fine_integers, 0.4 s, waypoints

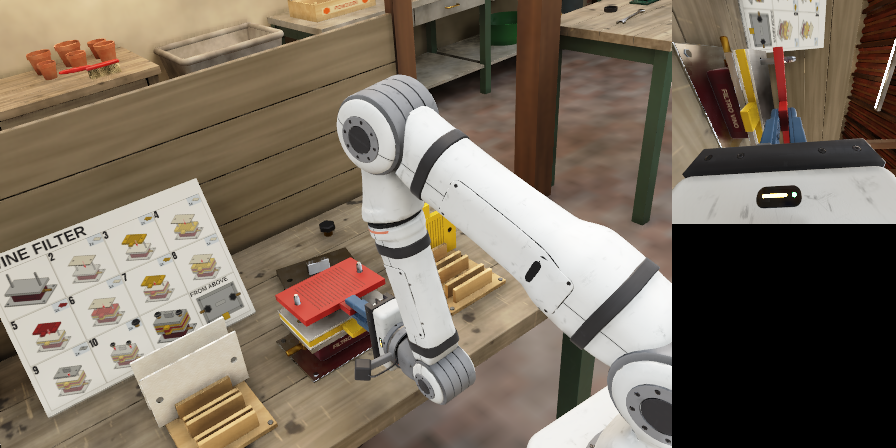R 149 -508 120, 7 -100 -6, 0 -6 100, 11. Base. Camera 498 213 771, -37 -78 -52, -86 49 -14
14856,-50760,11998,16323,578,587,1134,0,0,0

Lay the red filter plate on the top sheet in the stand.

14867,-50732,10300,16637,565,605,0,-5,-2,-2
